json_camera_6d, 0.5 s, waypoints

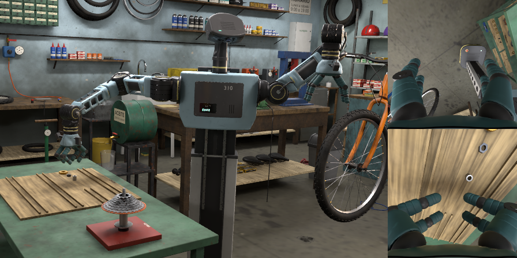R -516 150 1913, -3 99 17, 54 -12 83, 33, tips 19 -24 110, 19 25 110, -19 25 110, -19 -24 110. L 464 -108 1588, -4 98 17, -100 -5 2, 112, tips 19 66 131, 19 -66 131, -19 -66 131, -19 66 131. Base. Camera 595, 4 -98 -17
{"right": {"position": [-0.516, 0.150, 1.913], "rotation": [-0.843, -0.113, 0.525, 0.536, -0.124, 0.835], "gripper": 0.033, "thumb": [0.019, -0.024, 0.110], "index": [0.019, 0.025, 0.110], "middle": [-0.019, 0.025, 0.110], "ring": [-0.019, -0.024, 0.110]}, "left": {"position": [0.464, -0.108, 1.588], "rotation": [-0.029, 0.174, -0.984, -0.999, -0.047, 0.021], "gripper": 0.112, "thumb": [0.019, 0.066, 0.131], "index": [0.019, -0.066, 0.131], "middle": [-0.019, -0.066, 0.131], "ring": [-0.019, 0.066, 0.131]}, "base": [0.000, 0.000, 0.000]}

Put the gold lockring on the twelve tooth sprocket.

{"right": {"position": [-0.594, 0.167, 2.058], "rotation": [-0.630, -0.153, 0.762, 0.776, -0.076, 0.626], "gripper": 0.033, "thumb": [0.019, -0.024, 0.110], "index": [0.019, 0.024, 0.110], "middle": [-0.019, 0.024, 0.110], "ring": [-0.019, -0.024, 0.110]}, "left": {"position": [0.463, -0.108, 1.588], "rotation": [-0.029, 0.174, -0.984, -0.999, -0.046, 0.021], "gripper": 0.112, "thumb": [0.019, 0.066, 0.131], "index": [0.019, -0.066, 0.131], "middle": [-0.019, -0.066, 0.131], "ring": [-0.019, 0.066, 0.131]}, "base": [0.000, 0.000, 0.000]}
